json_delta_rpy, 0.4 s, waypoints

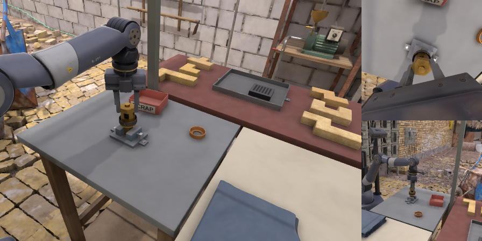R 520 292 115, -1 0 -100, 96 -26 -1, 43. Base. Camera 390 -309 500, 39 72 -57, 91 -42 8

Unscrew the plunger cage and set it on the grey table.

{"arm": {"position": {"x": 0.2, "y": -0.3, "z": 1.1}, "rotation": {"roll": 0.1, "pitch": -0.3, "yaw": 53.2}, "grip": 0.27}, "base": {"forward": 0.0, "left": -0.2, "turn_left": 0.0}}
